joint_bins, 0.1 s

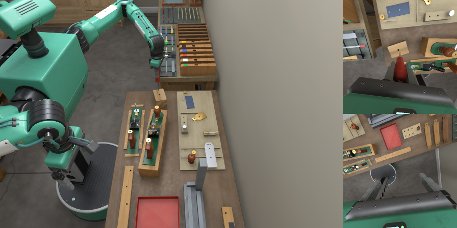R joints 13 118 10 118 126 -97 29, 376 -438 523, 0 0 -100, 0 -100 0, 110. L joints 101 67 -107 122 90 -83 47, 469 326 250, -2 0 -100, -13 -99 0, 27. Torso joints 685. Base. Camera 687 -718 1116, -9 65 -76, 99 12 -1

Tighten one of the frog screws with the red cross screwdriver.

128 128 128 128 128 128 128 255 128 121 131 134 130 127 161 0 128 128 128 128
